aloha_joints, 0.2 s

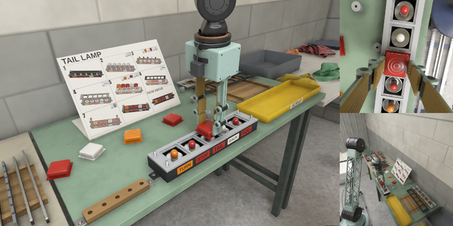R joints -3 22 123 -9 35 -39, 624 0 87, 1 -9 -100, -75 66 -6, 53. Torso joints 25. Base. Camera 606 619 444, 19 -86 -46, -98 -19 -5
[-0.050, 0.389, 2.147, -0.152, 0.610, -0.675, 0.30, 0.025, 0.000, 0.000, 0.000]

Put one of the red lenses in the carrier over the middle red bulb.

[-0.048, 0.397, 2.152, -0.156, 0.595, -0.672, 0.28, 0.025, 0.000, 0.000, 0.000]
